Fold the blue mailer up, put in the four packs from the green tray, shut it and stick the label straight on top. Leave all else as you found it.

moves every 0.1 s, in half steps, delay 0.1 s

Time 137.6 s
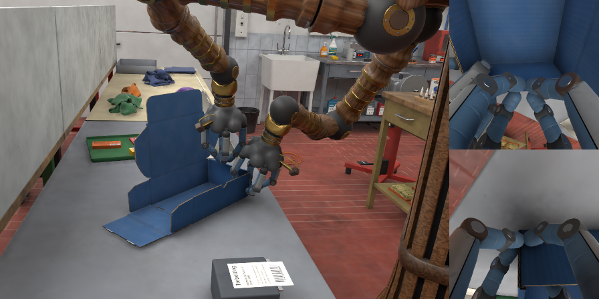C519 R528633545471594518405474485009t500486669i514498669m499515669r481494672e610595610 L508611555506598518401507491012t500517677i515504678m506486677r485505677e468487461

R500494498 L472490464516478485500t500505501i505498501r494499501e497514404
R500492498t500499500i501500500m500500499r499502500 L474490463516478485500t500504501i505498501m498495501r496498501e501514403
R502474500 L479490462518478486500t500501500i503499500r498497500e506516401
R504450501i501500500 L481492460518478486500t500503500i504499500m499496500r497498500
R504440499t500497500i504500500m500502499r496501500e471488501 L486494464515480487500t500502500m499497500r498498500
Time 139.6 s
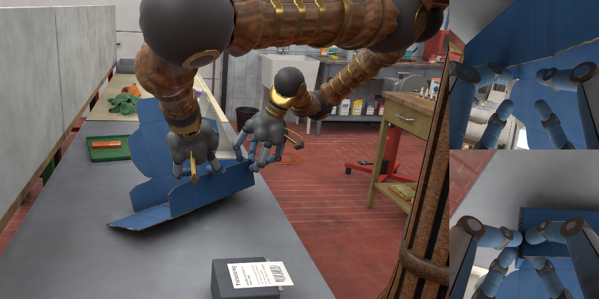C519 R529613544471594518405474485016t500483669i518498670m499519670r477495672e593581619 L491602519512568572441563450052t500536679i536500679m500465679r465500679e493505377

Rm501499499
hold
L506498499
hold
Rm501499498
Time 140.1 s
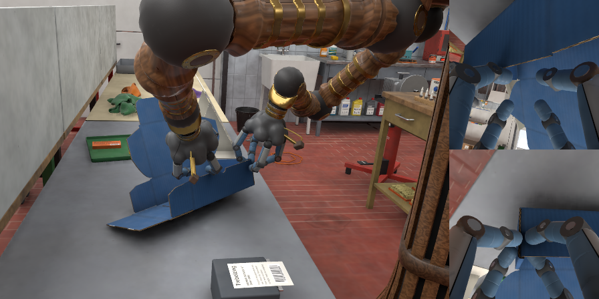C519 R529613544471594518405474485016t500483669i518498670m499519670r477495672e593581619 L491602519512569572441563450052t500536679i536500679m500464679r464500679e493505377

Ri499500499
hold
Rm501498499
R505506497e495492505
R513520491i499500500e488480514
R517530488e483474518
R515532489e481470520
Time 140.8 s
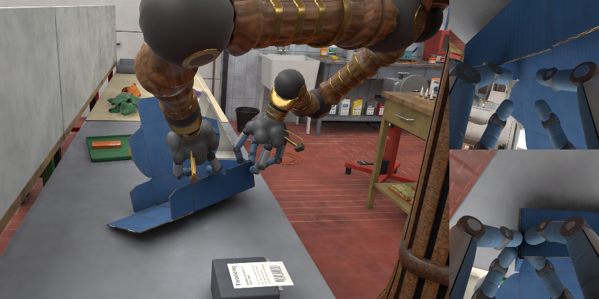C519 R530615543471594519405474485015t500483669i518497669m499518669r477495672e591579621 L491602519512569572441563450052t500536679i536500679m500464679r464500679e493505377

R515528491m500499500e482472516
R513524491m500500501e487480511
R512524493t500498501i503500502m500503502r499500501e490486508
R512524493t500495503i506501503m500505503r497501502e492486508
R510518494t500486506i515501506m500515506r489503504e492488506
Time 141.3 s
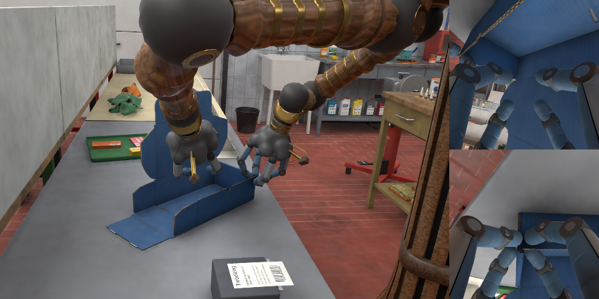C519 R533623541471594519405474485016t500483669i517497670m500518670r477495672e587573624 L491603519512569572441563450052t500536679i536500679m500464679r464500679e493505377

R504508499t500478507i522502507m500527508r481504505
Rt500477506i523502506m500527507r479503504
Rt500483504i517501504m501517504r484502503
Ri510501502
Rt500496501r496501501
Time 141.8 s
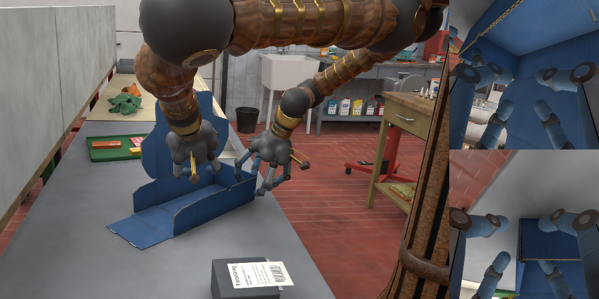C519 R534626540471594519405474485071t500456678i543500678m500547679r456499678e586571625 L491603519512569572441563450052t500536679i536500679m500464679r464500679e493505377

Ri503500500m500501500
hold
Ri501500500
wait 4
L503498503
hold
hold
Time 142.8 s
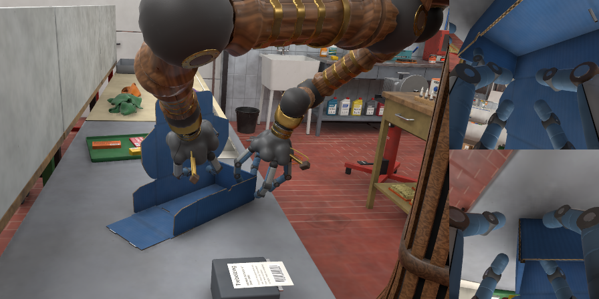C519 R534626540471594518405474485077t500452679i549500679m500549679r452500679e586571625 L491602519512569572441563450052t500536679i536500679m500464679r464500679e493505378

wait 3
L504498501
L505496503502500499500
L507494504502502499500e500506500
L507494504502502499500e498500501
L509492504504502499500e499504504
L509490506504502499500e500504500
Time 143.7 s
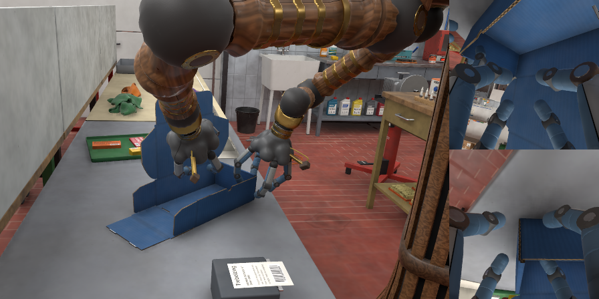C519 R534626540471594518405474485077t500452679i549500679m500549679r452500679e586571625 L491602520513567573441564451052t500536679i536500679m500464679r464500679e493505378

L509490506504502499500e500504498
L511490507507502498500e503510497
L511488507509502498500e505514497
L508486508508502500500e503508497
L508486508507500498500e503508495
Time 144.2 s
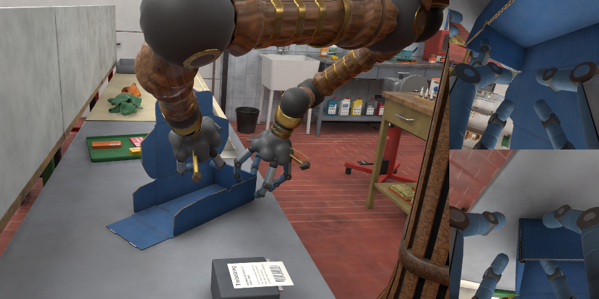C519 R534626540471594518405474485077t500452679i549500679m500549679r452500679e586571625 L493599522516563576441568456052t500536679i536500679m500464679r464500679e494505377

L508484508509500498500e505512495
L506482510510500500500e506510491
L504482509510500500500e505512495
L502482509511500499500e505514497
L500482508511498499500e505512495
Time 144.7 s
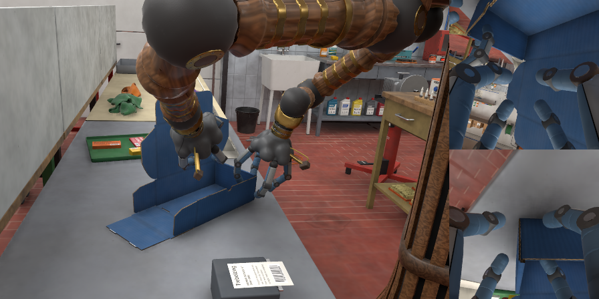C519 R534626540471594518405474485077t500452679i549500679m500549679r452500679e586571625 L494594524516556581442572462052t500536679i536500679m500464679r464500679e494505376

L498482510510498500500e506512491
L496482509510496502500e508516494
L494482509510496502500e506510491
L492484506510494502500e505510495
L486484507510494502500e505512495
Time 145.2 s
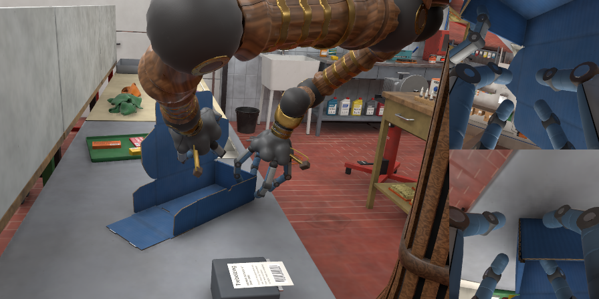C519 R534626540471594518405474485077t500452679i549500679m500549679r452500679e586571625 L493590526514549586442575467052t500536679i536500679m500464679r464500679e496506375

L484486504510494502500e506510493
L485488502507492504500e505508495
L483490502505490505500e508512494
L481492502505490505500e505510495
L480496499503490505500e505510495
